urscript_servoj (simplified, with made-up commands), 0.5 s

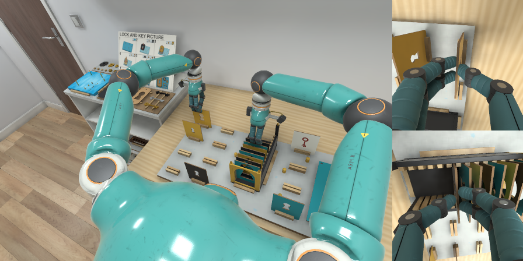R joints 114 35 -89 80 109 -82 -113, 488 0 144, -10 0 -99, -99 0 10, 3, tips 0 -11 145, 12 9 146, -12 9 146. L joints 109 59 -100 63 -66 82 22, 588 305 128, -11 -1 -99, 99 0 -11, 0, tips 0 7 144, 12 -7 146, -12 -7 146. Torso joints 449. Base. Camera -70 -161 798, 56 43 -71, 47 -87 -16
right: servoj([1.9968, 0.6050, -1.5526, 1.4032, 1.9079, -1.4306, -1.9760])
right: rq_move(249)
right: set_thumb([0.000, -0.011, 0.145])
right: set_index([0.012, 0.009, 0.146])
right: set_middle([-0.012, 0.009, 0.146])
left: servoj([1.8939, 1.0272, -1.7482, 1.0968, -1.1519, 1.4357, 0.3911])
left: rq_move(255)
left: set_thumb([0.000, 0.007, 0.144])
left: set_index([0.012, -0.007, 0.146])
left: set_middle([-0.012, -0.007, 0.146])
set_torso([0.449])
set_base([0.000, 0.000, 0.0000])

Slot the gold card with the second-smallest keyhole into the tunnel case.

right: servoj([1.9985, 0.6063, -1.5515, 1.4044, 1.9090, -1.4322, -1.9754])
right: rq_move(217)
right: set_thumb([0.000, -0.017, 0.145])
right: set_index([0.012, 0.020, 0.147])
right: set_middle([-0.012, 0.020, 0.147])
left: servoj([1.9453, 1.0407, -1.7349, 1.1118, -1.1445, 1.4902, 0.4108])
left: set_thumb([0.000, -0.019, 0.128])
left: set_index([0.012, 0.015, 0.134])
left: set_middle([-0.012, 0.013, 0.135])
set_base([0.000, 0.000, 0.0001])
